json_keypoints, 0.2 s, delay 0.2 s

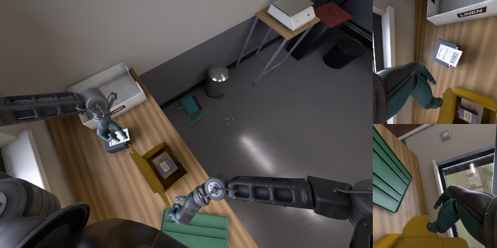R 103 25 234, -18 61 -77, -98 -5 18, 25, tips 15 19 124, 15 75 126, 6 44 74, -10 40 66. L 246 381 231, -15 -67 -72, 47 -69 55, 25, tips 15 -19 124, 16 -75 126, 6 -44 74, -10 -40 66. Base. Head 26 69. Camera 210 24 896, 33 16 -93, 43 -90 0
{"right": {"points": [124.5, -48.0, 326.6, 125.4, 26.1, 229.6, 81.2, 23.6, 237.7], "thumb": [15.2, 19.2, 124.4], "index": [15.2, 74.8, 125.6], "middle": [6.3, 43.5, 74.2], "ring": [-10.0, 40.3, 66.3]}, "left": {"points": [264.0, 461.8, 317.6, 256.4, 365.6, 242.9, 235.3, 396.6, 218.5], "thumb": [15.1, -19.5, 124.4], "index": [15.5, -74.6, 125.6], "middle": [6.2, -43.7, 73.9], "ring": [-10.2, -40.1, 66.0]}, "base": [0.0, 0.0, 0.000], "head": [0.448, 1.201]}

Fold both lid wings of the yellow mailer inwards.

{"right": {"points": [120.8, -26.6, 296.0, 123.0, 47.9, 199.3, 79.0, 45.8, 207.0], "thumb": [15.3, 19.4, 124.5], "index": [15.1, 74.7, 125.7], "middle": [6.3, 43.6, 75.0], "ring": [-10.0, 40.3, 66.6]}, "left": {"points": [258.2, 436.5, 290.7, 250.2, 341.0, 215.2, 229.2, 372.0, 191.3], "thumb": [15.1, -19.6, 124.6], "index": [15.0, -74.0, 125.2], "middle": [6.2, -43.7, 74.1], "ring": [-10.2, -40.2, 65.7]}}
